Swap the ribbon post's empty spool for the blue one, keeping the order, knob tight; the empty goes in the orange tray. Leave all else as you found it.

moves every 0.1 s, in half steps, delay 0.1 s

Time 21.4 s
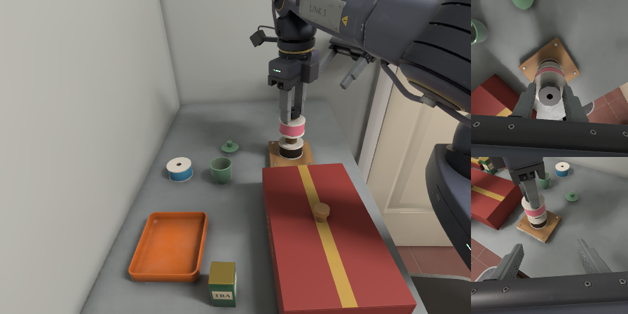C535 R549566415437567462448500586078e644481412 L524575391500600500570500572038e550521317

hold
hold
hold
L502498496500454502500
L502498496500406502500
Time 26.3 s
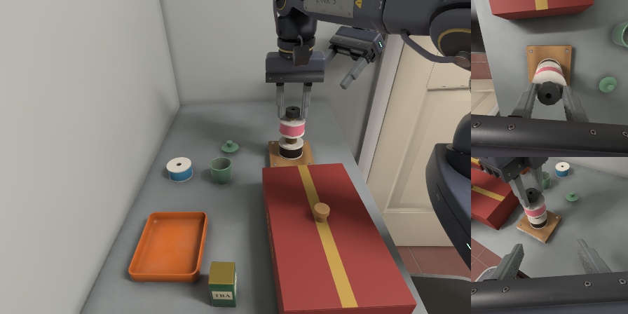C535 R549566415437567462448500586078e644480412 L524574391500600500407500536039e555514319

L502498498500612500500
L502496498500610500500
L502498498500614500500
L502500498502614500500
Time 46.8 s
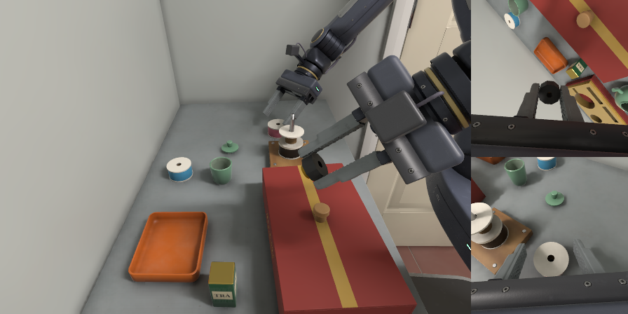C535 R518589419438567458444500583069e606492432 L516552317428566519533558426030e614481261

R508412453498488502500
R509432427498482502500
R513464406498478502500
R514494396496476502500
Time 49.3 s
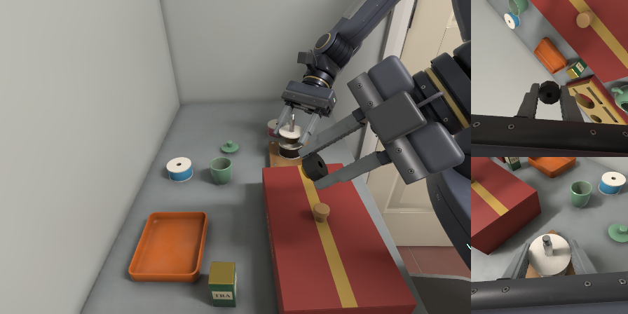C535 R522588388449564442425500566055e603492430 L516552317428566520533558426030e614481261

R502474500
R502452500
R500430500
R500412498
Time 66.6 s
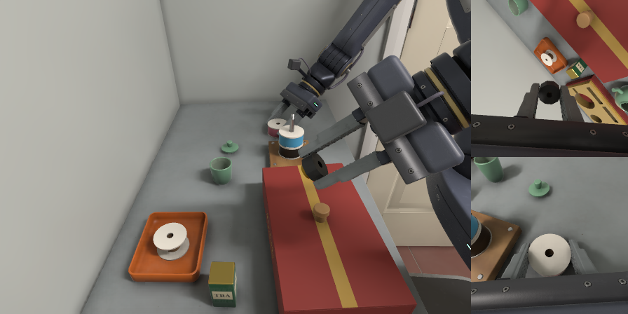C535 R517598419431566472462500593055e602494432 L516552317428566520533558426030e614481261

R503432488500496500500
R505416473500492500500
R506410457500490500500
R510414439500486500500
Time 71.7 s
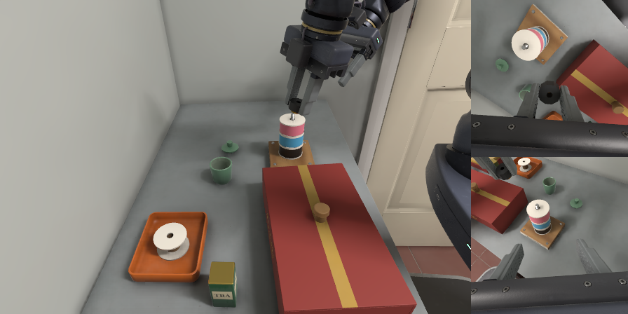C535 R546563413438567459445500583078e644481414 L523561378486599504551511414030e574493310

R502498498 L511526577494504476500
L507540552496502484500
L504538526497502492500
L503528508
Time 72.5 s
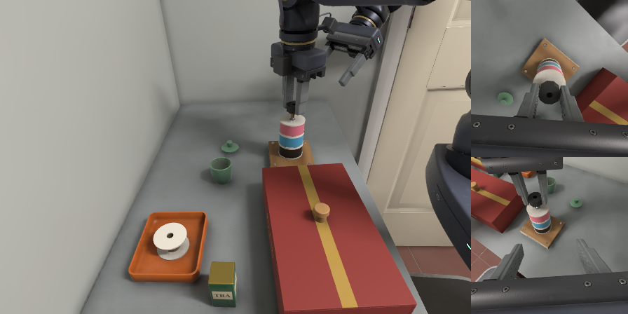C535 R546563413438567459445500583078e645481414 L524571391500600501549501413030e567505325

L498502496498498500500
L495506494
L498508496e490508499
L500508496
L500512496
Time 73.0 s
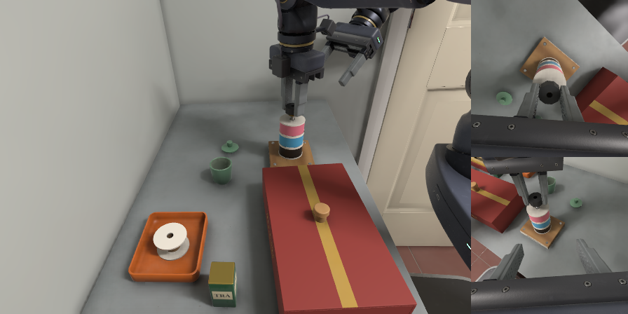C535 R546563413438567459445500583078e645481414 L524572390500600500550500413030e566506325

L500510496
L502498498
L500498496
hold
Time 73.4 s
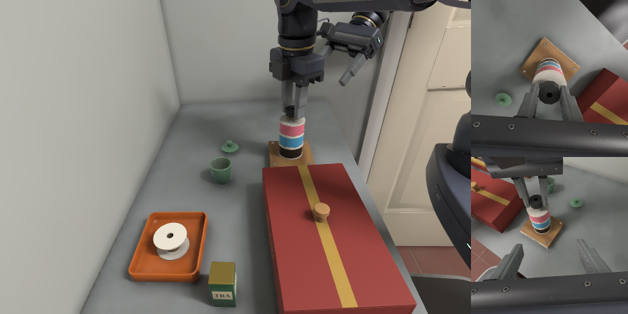C535 R546563413438567459445500583078e644481414 L524573390500600500550500413030e566506325

hold
hold
hold
L498500496500546500500
L498500498500592500500
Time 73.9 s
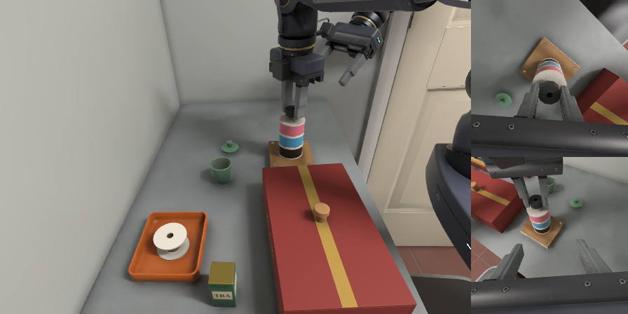C535 R546563413438567459445500583078e645481414 L524573390500600500547500412030e566506325

L498500498500612500500
L498500498500614500500
L498500500500612500500
L498500500500612500500
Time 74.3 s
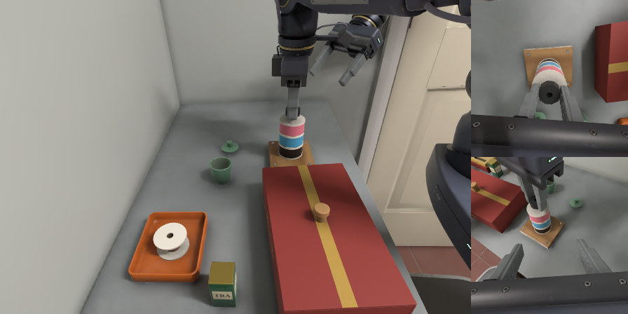C535 R546563413438567459445500583078e644481414 L524573390500600500469499405030e563507323

L498500502500616500500
L500500502500616500500
L500500502500612500500e481518492
L502500502500612500500
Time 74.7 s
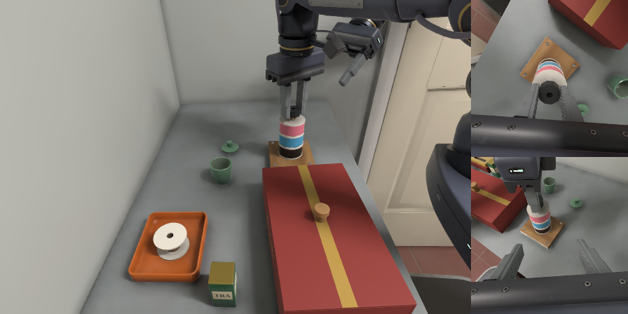C535 R546563413438567459445500583078e644481414 L524573390499600500405499469030e560510321

L502500502500616498500
L504500502500614498500
L504500502500614500500
L504502502500614498500
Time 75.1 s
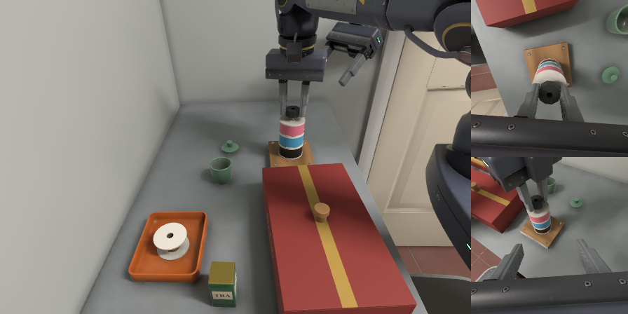C535 R546563413438567459445500583078e645481414 L524573390499600500414500551030e557513319

L506502499500614498500
L506502499500612498500
L506502499500614498500e483520494
L506502497500616498500
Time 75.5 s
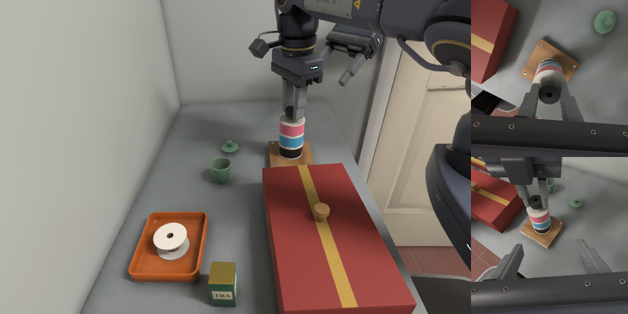C535 R546563413438567459445500583078e645481414 L524573390499600500480500598030e554515318

L506502497500614498500
L506502497500608498510
L506502495500568498500
L506500495498526498500
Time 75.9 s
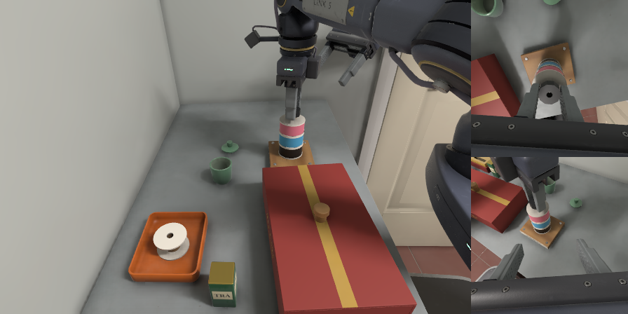C535 R546563413438567459445500583078e645481414 L524573390499600501547500588030e552518317

hold
hold
L502500498
L502500500502492500500
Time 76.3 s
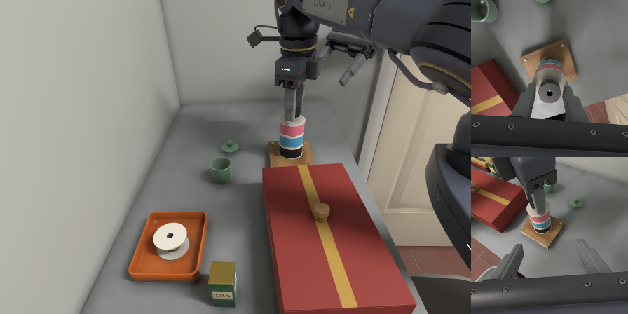C535 R546563413438567459445500583078e645481414 L524574390500600499550501587040e552518317

L502498500502454500500
L502498498500412500500
L502498498498390500500e509492505
L502498498500388502500
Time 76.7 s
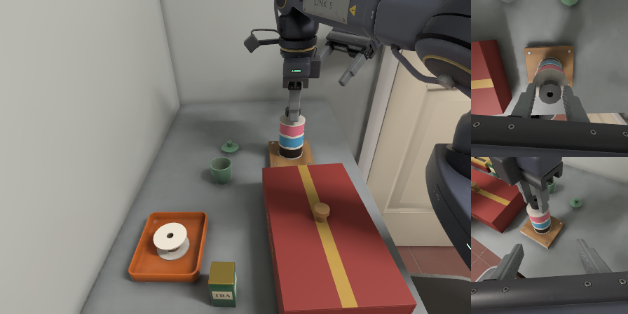C535 R546563413438567459445500583078e645481414 L524574390500600500508500600040e553517317

L500498498500388502500
L502498498500386500500
L502498498500388500500
L500498498500388500500e509492505
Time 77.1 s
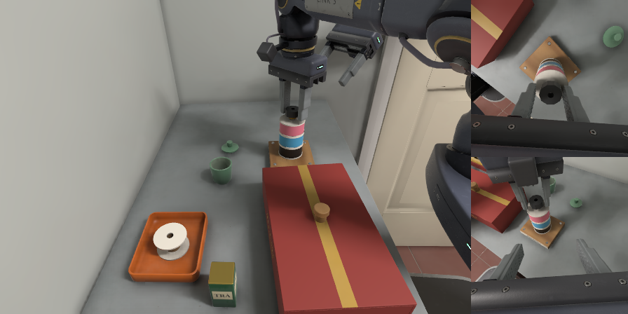C535 R546563413438567459445500583078e645481414 L524574390500600500423500564040e556513319

L500500498500390500500
L502500498500390500500
L504498498500388500500
L502498498500386500500
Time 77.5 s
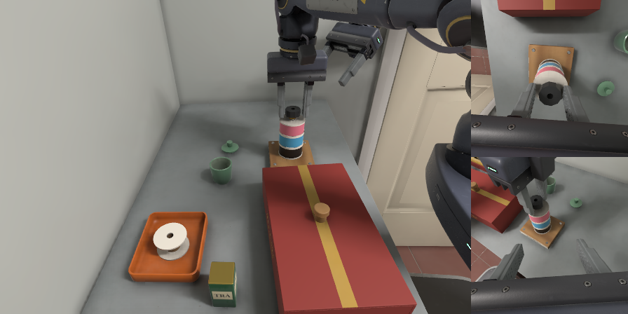C535 R546563413438567459445500583078e644481414 L524574390500600500401500487040e559510320

L500498500500388500500
L500498498500386500500e511494509
L502498498500390500500
L502498498500390500500
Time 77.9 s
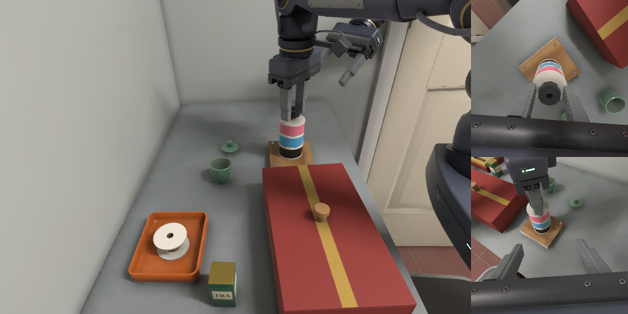C535 R546563413438567459445500583078e645481414 L524574390500600500435500424040e561509321

L502498498500386502500
L502498498500388502500
L502498498500388500500
L502500500500388500500e509496511
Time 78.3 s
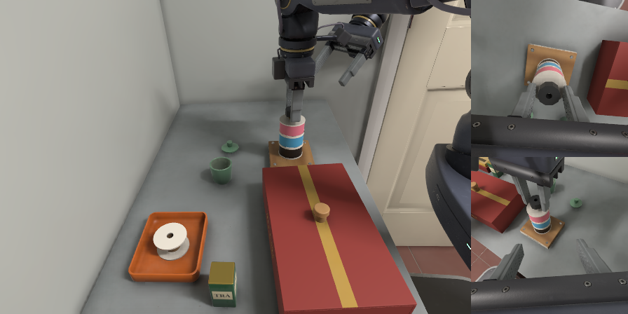C535 R546563413438567459445500583078e645481414 L524574390500600500513500401040e565506324

L500500498500388500500
L500498498500390500500
L502498498500388500500
L502498498500396500500
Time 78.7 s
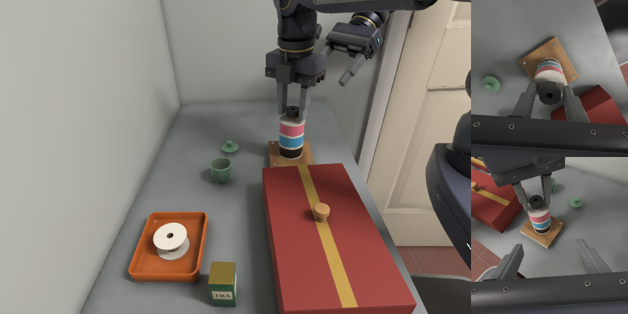C535 R546563413438567459445500583078e644481414 L524574391500600500588500452040e568505327

L502498498500434500500
L502498498500476502500
hold
L502498498500500500460
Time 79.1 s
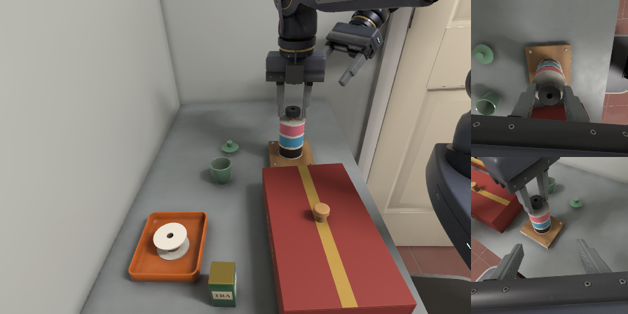C535 R546563413438567459445500583078e644481414 L524574390500600500598500480040e570504328

hold
hold
hold
hold
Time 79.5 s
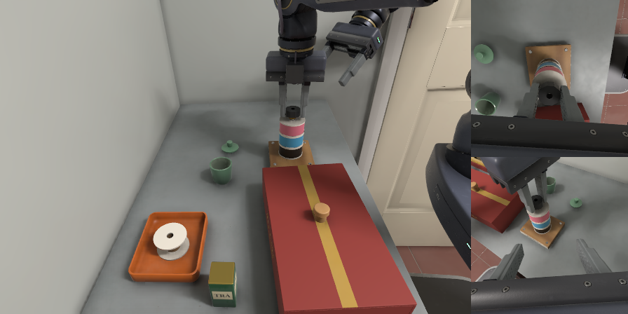C535 R546563413438567459445500583078e644481414 L524574391500600500598500480030e570504328

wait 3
L502500498500546500500
L502500498500594500500
L502500498500610500500
L502500498500610500500
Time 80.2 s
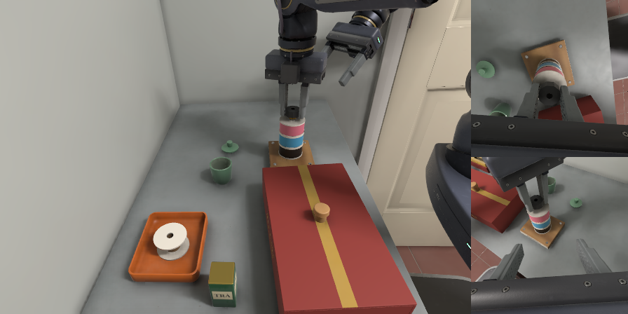C535 R546563413438567459445500583078e644481414 L524574391500600499580500440030e568505326

L502500498500614500500
L502500498500612500500e477514486
L500500498500610498500
L500500498500612498500
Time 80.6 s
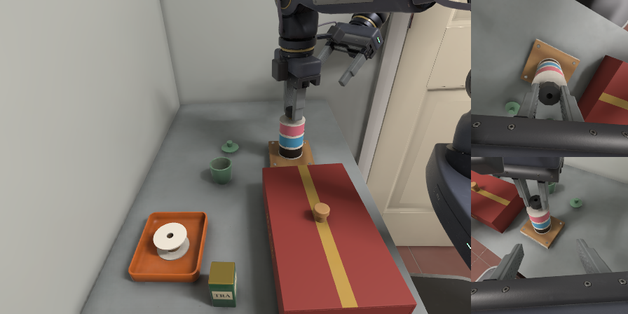C535 R546563413438567459445500583078e644481414 L524574390499600500510500400030e564507323

L502500498500614500500
L502500498500614498500
L502500498500612498500
L502500498500612500500
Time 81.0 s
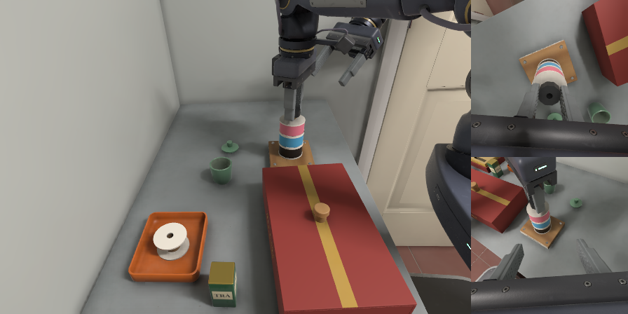C535 R546563413438567459445500583078e644481414 L524574390500600500432500427030e561509321

L502500498500612500500
L502500498500614498500
L502500498500612498500
L502500498500612498500e481520494
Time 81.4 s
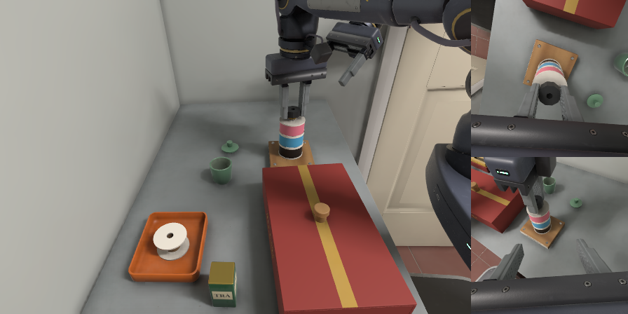C535 R546563413438567459445500583078e645481414 L524574390500600500400500502030e558511320

L502500498500612498500
L502500498500614500500
L502500498500612500500
L502500498500610498500
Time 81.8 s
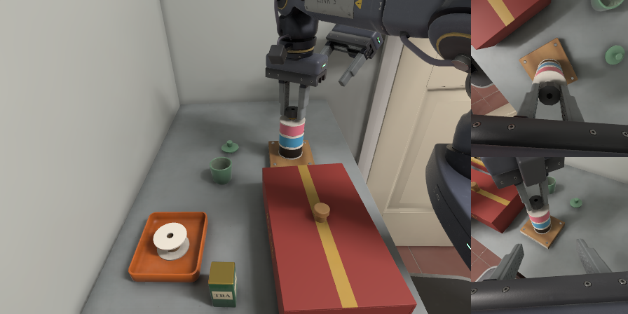C535 R546563413438567459445500583078e645481414 L524574390499600500434499575030e555514318

L502500498500612500500
L502500498500610500500
L502500498498612500500e486520499
L502500498498604500510
